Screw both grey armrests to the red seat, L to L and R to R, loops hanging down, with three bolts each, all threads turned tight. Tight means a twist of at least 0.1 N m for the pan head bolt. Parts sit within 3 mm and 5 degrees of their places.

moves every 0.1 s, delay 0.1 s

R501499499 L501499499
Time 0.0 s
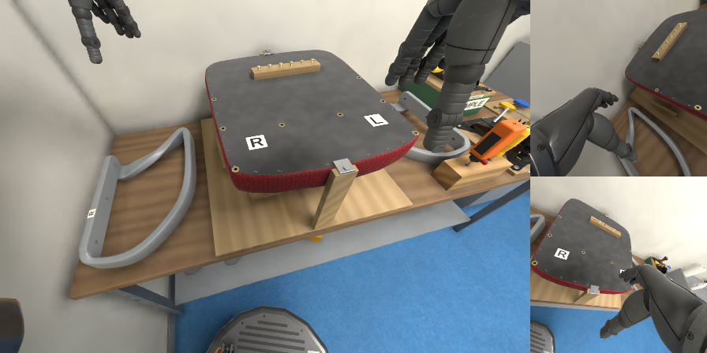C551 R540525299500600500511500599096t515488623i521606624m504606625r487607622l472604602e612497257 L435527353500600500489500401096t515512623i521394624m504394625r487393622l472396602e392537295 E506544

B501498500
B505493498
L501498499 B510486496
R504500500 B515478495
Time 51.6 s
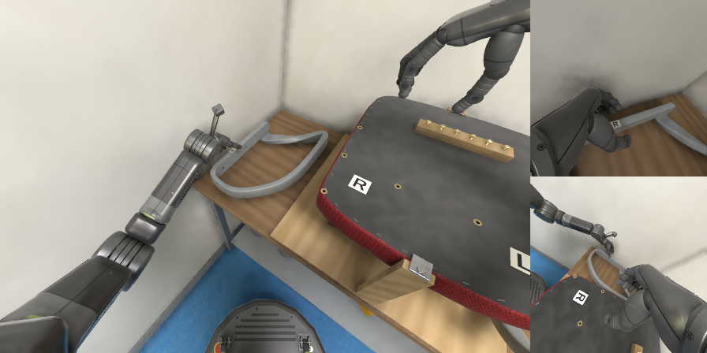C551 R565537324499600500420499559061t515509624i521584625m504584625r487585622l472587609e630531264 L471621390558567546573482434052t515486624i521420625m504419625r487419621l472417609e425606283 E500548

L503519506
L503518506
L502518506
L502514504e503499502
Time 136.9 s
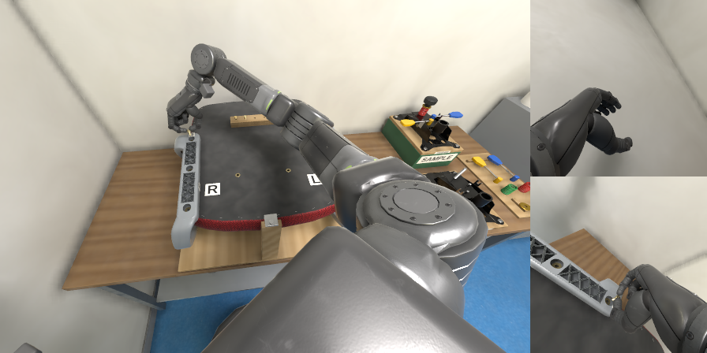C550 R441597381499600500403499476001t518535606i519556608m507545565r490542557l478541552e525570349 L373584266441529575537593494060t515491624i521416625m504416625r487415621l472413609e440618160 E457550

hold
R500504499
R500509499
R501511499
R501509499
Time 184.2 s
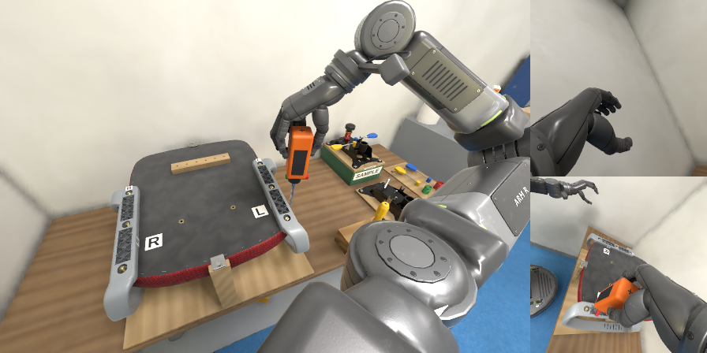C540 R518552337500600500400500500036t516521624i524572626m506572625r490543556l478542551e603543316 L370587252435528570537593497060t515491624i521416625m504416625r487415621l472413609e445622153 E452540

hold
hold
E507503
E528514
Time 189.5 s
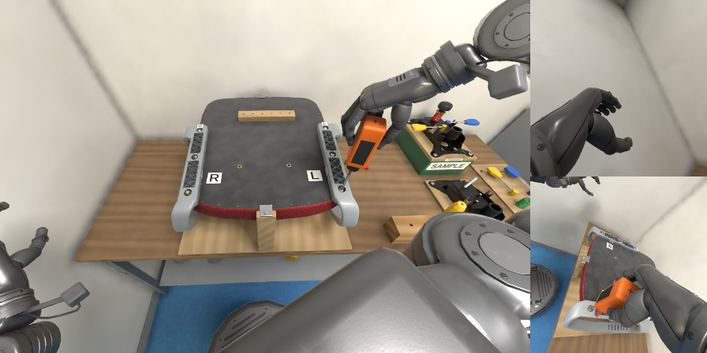C550 R551562330500600500406500534036t516521624i524572626m506572625r490543556l478542551e627538275 L385584296461528587534593485060t515491624i521416625m504416625r487415621l472413609e424618178 E471550

hold
R499504500500501499500
hold
R499504501
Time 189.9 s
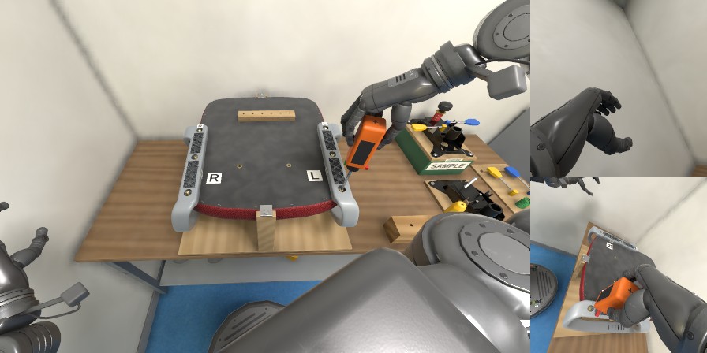C550 R551563330500600500406500534036t516521624i524572626m506572625r490543556l478542551e627538275 L385584296461528587534593485060t515491624i521416625m504416625r487415621l472413609e424618178 E471550

hold
hold
R499504501
R499504501500501500500
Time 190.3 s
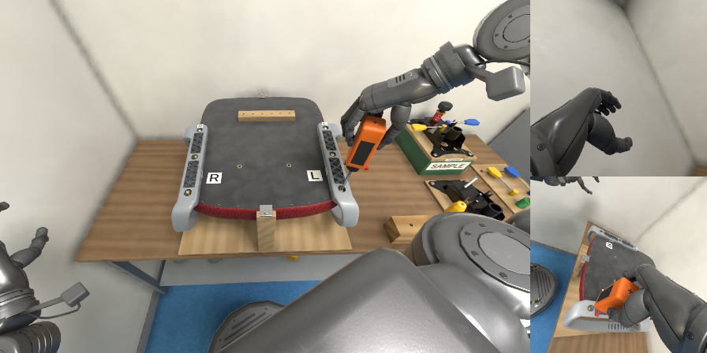C550 R551563330500600500406500534036t516521624i524572626m506572625r490543556l478542551e627538275 L385584296461528587535593485060t515491624i521416625m504416625r487415621l472413609e424618178 E471550

hold
hold
R499504501
hold
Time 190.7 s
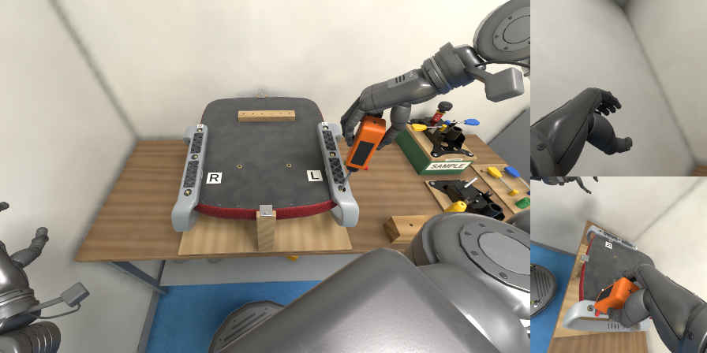C550 R551563330500600500406500535036t516521624i524572626m506572625r490543556l478542551e627538274 L385584296461528587534593485060t515491624i521416625m504416625r487415621l472413609e424618178 E471550

R499504501
R499504501499501500500
hold
hold
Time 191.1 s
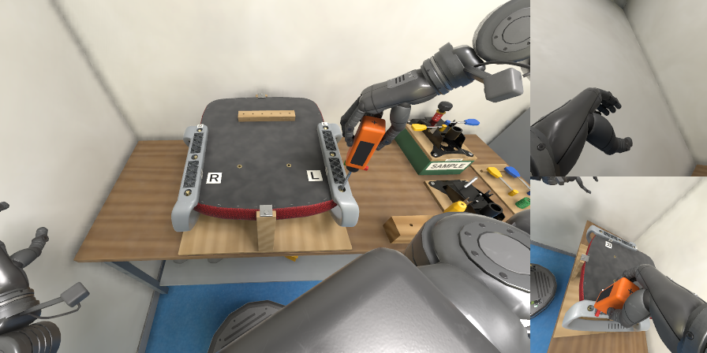C550 R551563330500600500407500536036t516521624i524572626m506572625r490543556l478542551e627538274 L385584296461528587535593485060t515491624i521416625m504416625r487415621l472413609e424618178 E471550

R499504501
hold
R499504500500501500500
hold
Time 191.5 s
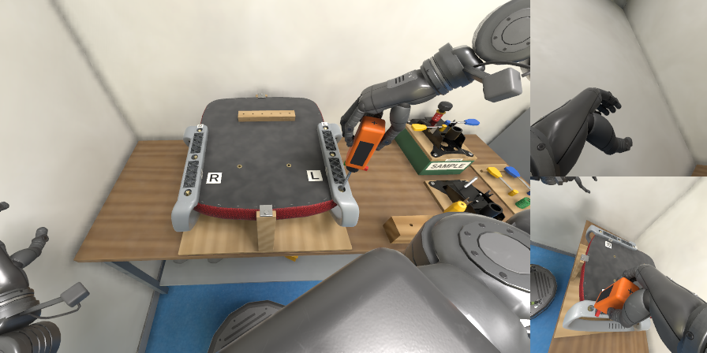C550 R551563330500600499407500536036t516521624i524572626m506572625r490543556l478542551e627538274 L385584296461528587534593485060t515491624i521416625m504416625r487415621l472413609e424618178 E471550

R499504501
hold
hold
R500504501
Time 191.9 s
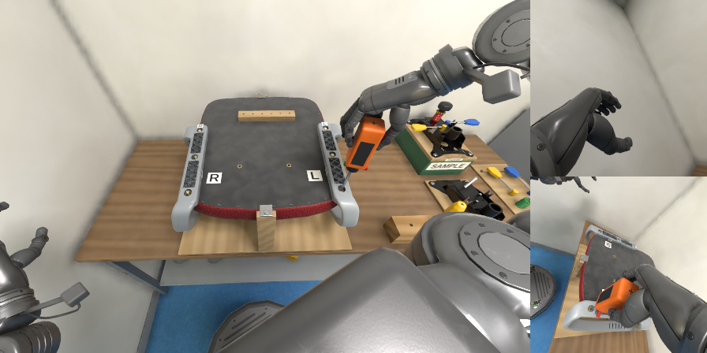C550 R551563330500600500407500537036t513521624i525571626m507573625r490543556l478542551e627538274 L385584296461528587534593485060t515491624i521416625m504416625r487415621l472413609e424618178 E471550

R499499501500500500500t508532490
hold
Rt511533489i496485495
hold
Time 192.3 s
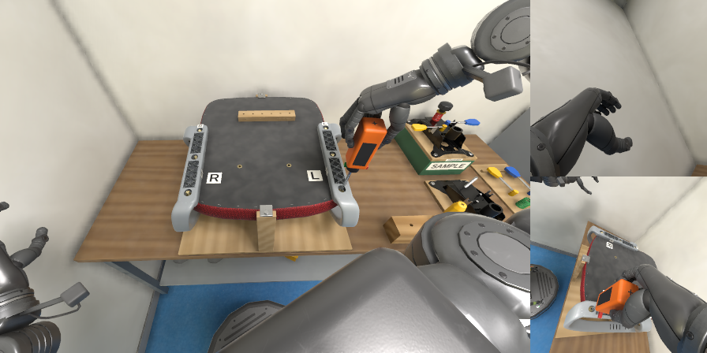C550 R551563330500600498406501535036t510520624i525569625m508573625r490544556l478542551e627538275 L385584296461529587535593485060t515491624i521416625m504416625r487415621l472413609e424618178 E471550

Rt513533489
R500499502501501500500
R500499502501495500500t514533489
R500498502502489500500
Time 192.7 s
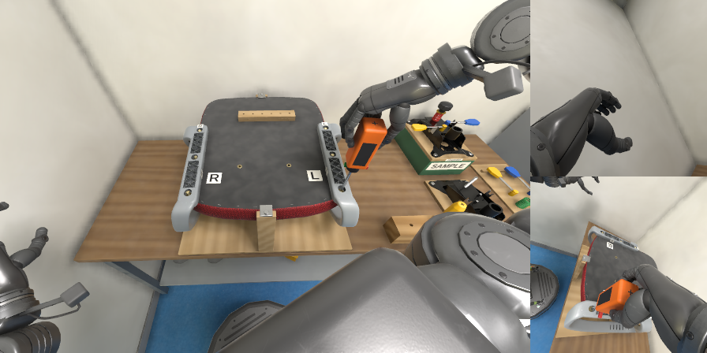C550 R551563330500600498406501534036t510521624i524570625m508573625r490544556l478542551e627538275 L385583296461528587534593485060t515491624i521416625m504416625r487415621l472413609e424618178 E471550

R499498502502486501500
R499499502501485500500
R498499501500491500500
R498498500500497500500
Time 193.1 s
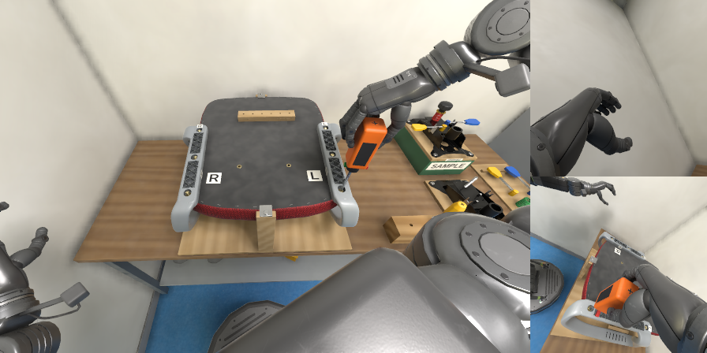C550 R551563330500600500401500515036t517521624i523572625m507572625r490543556l478541551e626539279 L385583296461529587534593485060t515491624i521416625m504416625r487415621l472413609e424618177 E471550

hold
hold
hold
R498498500500498500500t505532489i499482495
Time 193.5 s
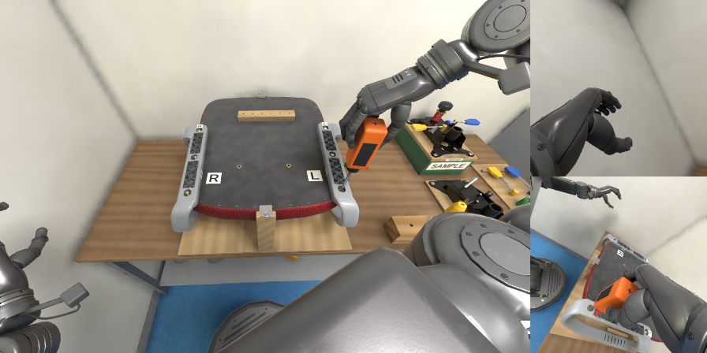C550 R551563330500600500401500511036t518521624i523572625m506572625r490543556l478541551e626539279 L385583296461528587534593485060t515491624i521416625m504416625r487415621l472413609e424618177 E471550

R498496500500495500500
R498493500500496500500
R498489501500498500500t503532489
R498479500
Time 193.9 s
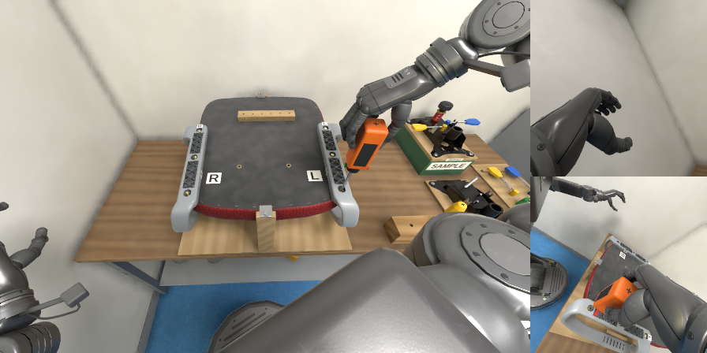C550 R551562330500600500400500506036t521521624i523572625m506570625r490543556l478541551e626540281 L385583296461529587534593485060t515491624i521416625m504416625r487415621l472413609e424618177 E471550

R499475502t499532489m499487495
R499477515499503500500
R499483530498507500500
R499490542498510499500t499532490
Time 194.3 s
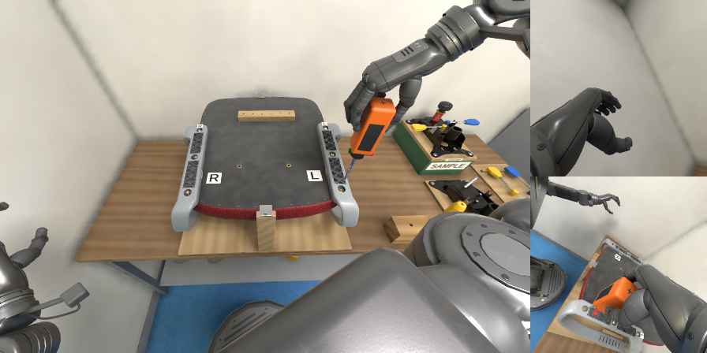C550 R551553334500600499400500509036t520521624i523572625m506570625r490543556l478541551e624540287 L385583296461528587534593485060t515491624i521416625m504416625r487415621l472413609e424618178 E471550

R500495548498511499500
R500498550499511499500
R500499549499511499500t499532490
R500504540499510499500
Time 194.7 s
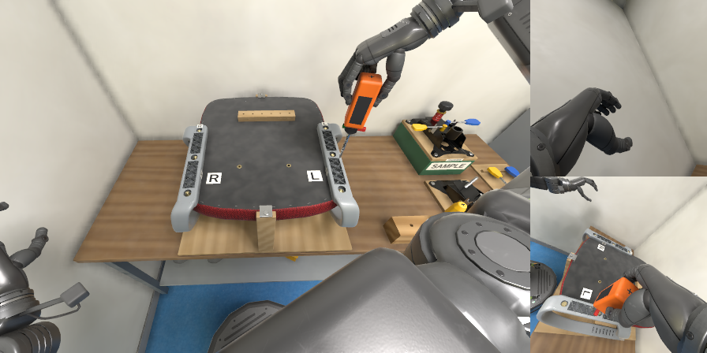C550 R552552353500600496403501524036t519520624i523572625m506571625r490543556l478541551e619542300 L385583296461529587534593485060t515491624i521416625m504416625r487415621l472413609e424618177 E471550

R499510529500507500500
R499512515
R499509504
R499504499
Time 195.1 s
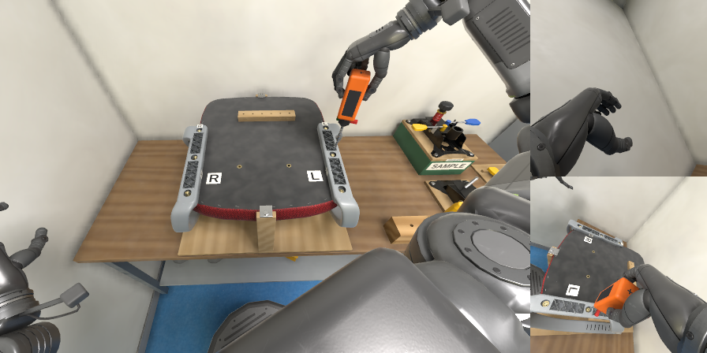C550 R552556364500600495405501532036t517520624i523572625m506571625r490543556l478541551e615544306 L385584295461529587534593485060t515491624i521416625m504416625r487415621l472413609e424618177 E471550

R499501499500500499500
hold
Rt500532490i499483496
hold
